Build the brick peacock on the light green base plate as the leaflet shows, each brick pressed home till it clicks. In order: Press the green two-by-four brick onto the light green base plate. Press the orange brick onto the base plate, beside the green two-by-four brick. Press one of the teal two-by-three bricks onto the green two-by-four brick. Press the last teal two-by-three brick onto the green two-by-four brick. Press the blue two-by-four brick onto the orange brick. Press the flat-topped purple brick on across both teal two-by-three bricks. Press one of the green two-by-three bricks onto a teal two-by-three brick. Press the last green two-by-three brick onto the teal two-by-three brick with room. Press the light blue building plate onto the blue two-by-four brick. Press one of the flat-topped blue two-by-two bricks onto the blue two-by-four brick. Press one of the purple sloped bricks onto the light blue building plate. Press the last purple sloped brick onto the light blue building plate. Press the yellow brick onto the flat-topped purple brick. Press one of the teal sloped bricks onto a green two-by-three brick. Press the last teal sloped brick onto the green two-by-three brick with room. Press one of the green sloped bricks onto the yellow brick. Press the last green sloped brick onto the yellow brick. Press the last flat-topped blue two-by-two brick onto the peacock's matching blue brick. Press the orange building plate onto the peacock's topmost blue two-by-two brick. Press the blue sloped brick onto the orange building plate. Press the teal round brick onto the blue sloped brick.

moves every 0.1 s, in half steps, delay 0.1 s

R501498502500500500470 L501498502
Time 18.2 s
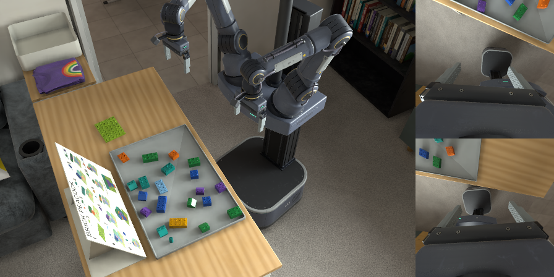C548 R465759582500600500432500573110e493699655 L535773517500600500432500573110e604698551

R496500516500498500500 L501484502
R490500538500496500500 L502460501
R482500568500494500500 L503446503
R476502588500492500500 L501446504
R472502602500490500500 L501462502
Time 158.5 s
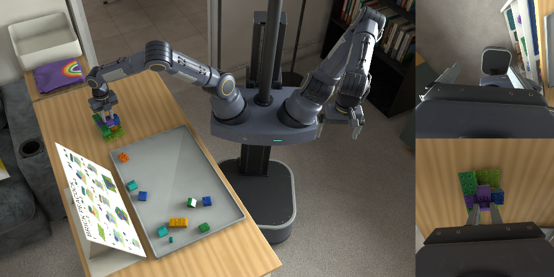C548 R388818562500600500581500558024e454720546 L608762490500600500400500505110e634698563

R503510503
R503518503
R503522503501500498500
R504520505
hold
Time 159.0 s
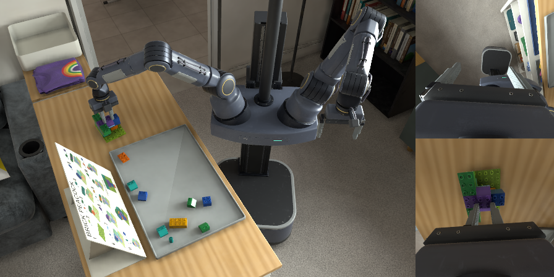C548 R388819562500600500581500558025e453721546 L608762489500600500400500505110e634698563

hold
R503510503502500499490
R503500503500500500510
hold
R501498504
hold
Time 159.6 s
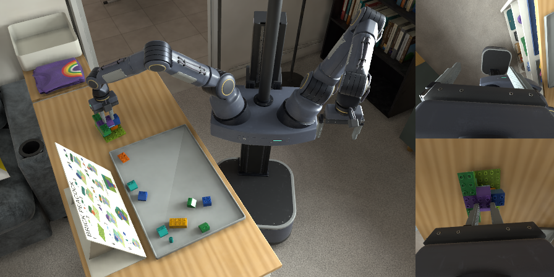C548 R388818562500600500582500558035e453720546 L608762490500600500400500505110e634698563

hold
hold
R508484491500498500513
R519470478500494500500
R535470454500488500500
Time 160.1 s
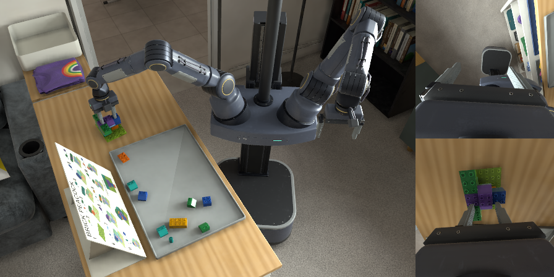C548 R389816560500600500580500560048e456718546 L607762490500600500400500505110e634698563

R549482433500484500500
R557492419500480500500
R561494417500480500500e550476485
R564496412500478500500
R563498415500478500500
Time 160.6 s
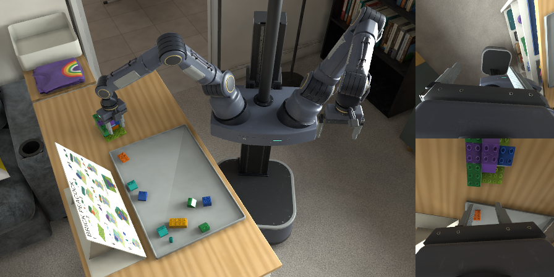C548 R406813536500600500567500574048e469710543 L608762489500600500400500505110e634698563

R562498413500480500500
R564500412500480500500
R563502415500478500500
R563504415499478498500
R562504413499480498500
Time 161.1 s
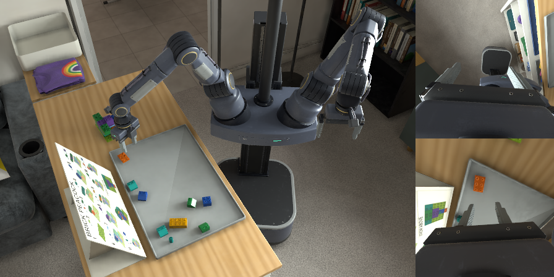C548 R423814513500600500551500586048e479708539 L608762489500600500400500505110e634698563

R560504414498480501500
R560506414498478501500
R562508413500478500500
R563508415500480500500
R561510416500480500500
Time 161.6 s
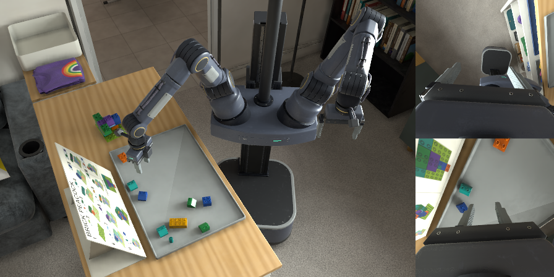C548 R439816489500600501533500594048e487710530 L608762489500600500400500505110e635698563

R563512415499478498500
R563514415498478499500
R561514416498480501500
R559514416500480500500
R561516416500480500500
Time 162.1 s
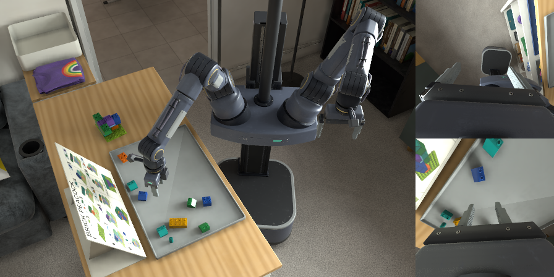C548 R455820468500600501516499599048e494717519 L608762490500600500400500505110e635698563

R559518416498480501500
R559518418498480499500e528546454
R556518421499480498500e524548455
R543516440500484500500
R529510458498490501500
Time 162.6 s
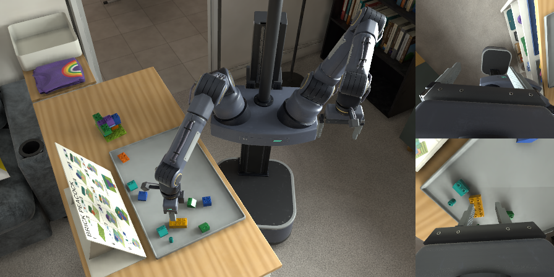C548 R470825446500600501498499600048e501728508 L608762489500600500400500505110e635698563

R515504479498494501500
hold
hold
hold
hold
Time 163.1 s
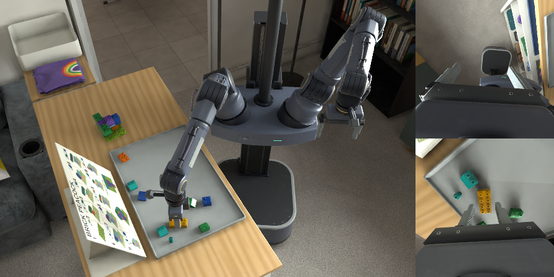C548 R472826444500600500496500600048e501730507 L608762490500600500400500505110e635698563

hold
R499498502
R497500503
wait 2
R501498502
hold
R501506502
R501518502
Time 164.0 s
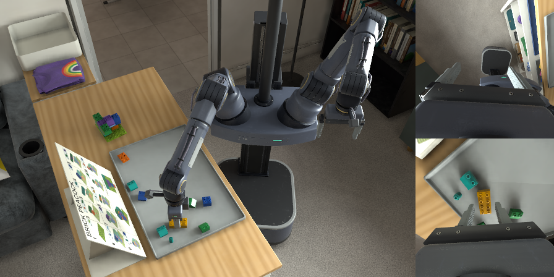C548 R471826444500600500496500600048e501731507 L608762490500600500400500505110e635698563

R499526502
R499526502
R501516504
R501506502
R501500502
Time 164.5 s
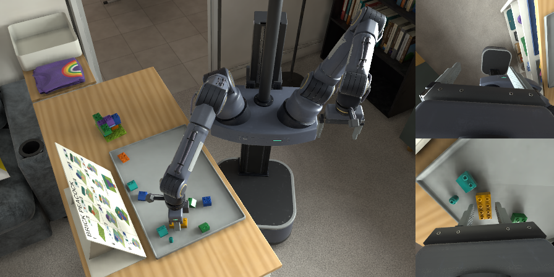C548 R471832444500600500496500600048e501733505 L608762489500600500400500505110e635698563

R501498502500500500460
R501498502500500500460
R501498502500500500460
R501498502500500500460
R501498502500500500469
hold
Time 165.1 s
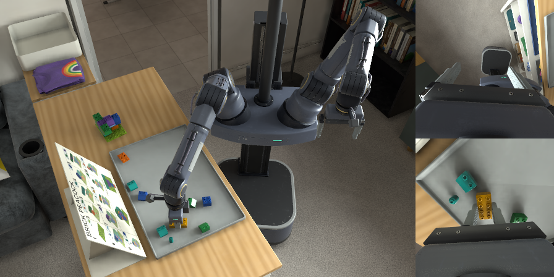C548 R471832444500600500496500600031e501733505 L608762490500600500400500505110e635698563

hold
R501500502
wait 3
R499476502
R496454507500502500500
R485448521498506501500
R470456540500510500500
R453466560500514500500
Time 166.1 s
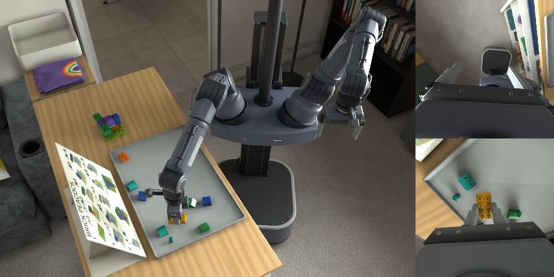C548 R469823447500600500499500600031e500726510 L608762489500600500400500505110e635698563

R441474576500518500500
R437478585500520500500
R435478586502520499500
R435480586502520499500
R432482587500520500500
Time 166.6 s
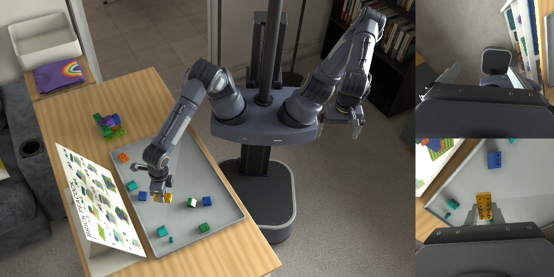C548 R451816470500600500518500598031e493716521 L608762490500600500400500505110e635698563

R434484586500520500500
R435484586500522500500
R434486586500522500500
R435486586500520500500e477490528
R435488586500520500500e476492526
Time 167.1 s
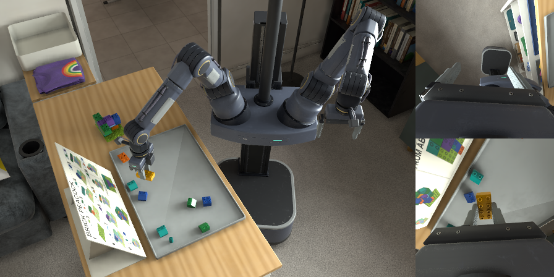C548 R433813492500600499536500593031e485710531 L608762490500600500400500505110e635698563

R436488588502520501500
R435490586502520501500
R434492586500522500500
R433494584500522500500
R434494586500520500500
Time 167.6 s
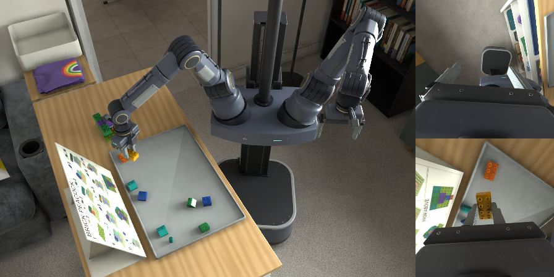C548 R414811515500600500554500584031e476709538 L608762490500600500400500505110e635698563

R435494586500520500500
R434496588501520502500
R434498588501520502500
R435500586500522500500
R435500586500522500500
